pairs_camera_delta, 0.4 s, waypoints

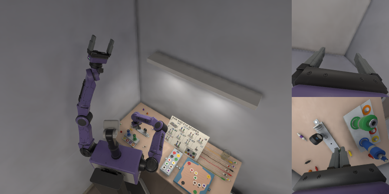R -92 326 1723, 1 67 74, -85 39 -35, 6. L -219 -293 849, 40 -80 -46, 70 -6 71, 94. Base. Camera 1577, -1 -68 -73

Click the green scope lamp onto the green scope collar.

R: position x=-21 y=+16 z=-103 rotation rx=-0.5 ry=+6.1 rz=+6.4 grip=-6 | L: position x=+0 y=+0 z=+0 | base forward=+0 left=+0 turn_left=+0.0
